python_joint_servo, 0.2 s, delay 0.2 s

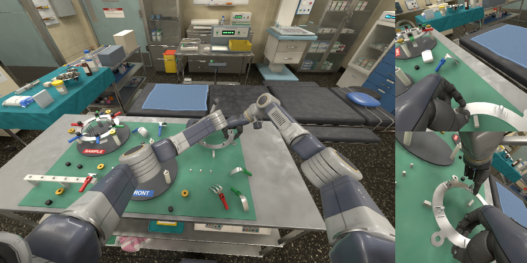R joints 19 74 -64 34 94 -75 -69, 656 -135 73, 0 -1 -100, 25 97 -1, 17, tips 15 31 124, 23 63 125, 6 64 125, -10 42 56, -22 41 51. L joints -9 69 -65 40 12 -88 131, 699 38 73, 46 -13 -88, -26 -97 0, 0, tips 17 -37 122, 17 -59 124, 6 -45 63, -10 -41 57, -22 -41 51. Torso joints 590. Base. Camera 120 4 606, 73 4 -69, 6 -100 0
right.servo_j([0.332, 1.300, -1.124, 0.591, 1.637, -1.313, -1.200])
right.gripper.move(0.017)
right.move_thumb(0.015, 0.031, 0.124)
right.move_index(0.023, 0.063, 0.125)
right.move_middle(0.006, 0.064, 0.125)
right.move_ring(-0.010, 0.042, 0.056)
right.move_little(-0.022, 0.041, 0.051)
left.servo_j([-0.162, 1.207, -1.131, 0.703, 0.216, -1.530, 2.294])
left.gripper.move(0.000)
left.move_thumb(0.017, -0.037, 0.122)
left.move_index(0.017, -0.059, 0.124)
left.move_middle(0.006, -0.045, 0.063)
left.move_ring(-0.010, -0.041, 0.057)
left.move_little(-0.022, -0.041, 0.051)
torso.move(0.590)
base.move(0.000, 0.000, 0.000)

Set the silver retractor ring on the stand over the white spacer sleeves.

right.servo_j([0.445, 1.348, -1.175, 0.866, 1.632, -1.293, -0.896])
right.gripper.move(0.002)
right.move_thumb(0.018, 0.055, 0.114)
right.move_index(0.022, 0.052, 0.121)
right.move_middle(0.005, 0.052, 0.120)
right.move_little(-0.021, 0.041, 0.051)
left.servo_j([-0.070, 1.259, -1.116, 0.867, 0.249, -1.585, 2.148])
left.move_thumb(0.018, -0.055, 0.115)
left.move_index(0.019, -0.040, 0.116)
left.move_middle(0.006, -0.045, 0.062)
left.move_ring(-0.011, -0.042, 0.056)
left.move_little(-0.021, -0.041, 0.051)
